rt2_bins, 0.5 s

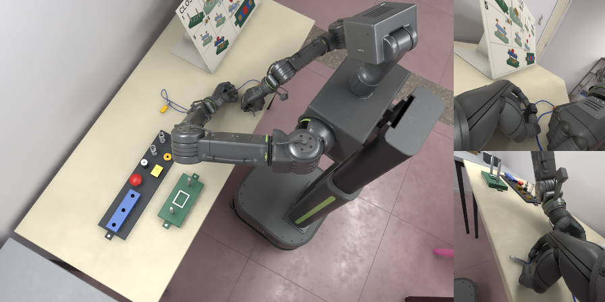R 313 13 0, -20 21 -96, 72 70 0, 6, tips 15 26 90, 15 53 92, 6 36 62, -8 34 56, -18 33 50. L 398 -1 27, -59 -70 -40, -78 63 5, 7, tips 15 -24 91, 15 -51 92, 5 -38 52, -9 -36 47, -18 -35 43. Base. Camera 80 643 1292, 15 -32 -94, -79 -60 8

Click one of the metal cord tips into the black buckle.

0 128 128 128 128 128 128 236 128 128 128 128 128 128 128 128 128 128 128 128 128 128 128 128 128 128 128 128 128 255 128 128 128 128 128 128 128 128 128 128 128 128 128 128 128 128 128 128
